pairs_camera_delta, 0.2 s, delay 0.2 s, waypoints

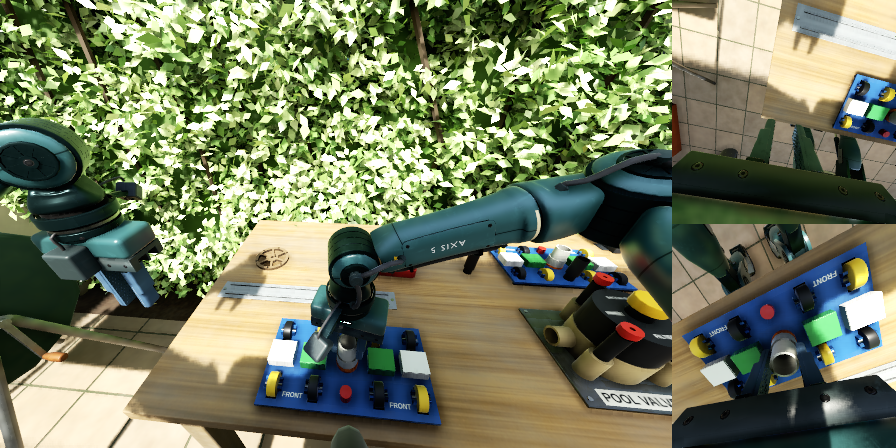R 21 218 396, 0 84 54, -96 -15 24, 33. L -296 107 334, 0 85 53, 100 4 -7, 26. Base. Camera 461, 0 -85 -53

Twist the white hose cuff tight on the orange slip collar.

R: position x=+2 y=+0 z=+1 rotation rx=-0.1 ry=+41.9 rz=+26.5 grip=-3 | L: position x=+0 y=+0 z=+0 | base forward=+0 left=+0 turn_left=+0.0
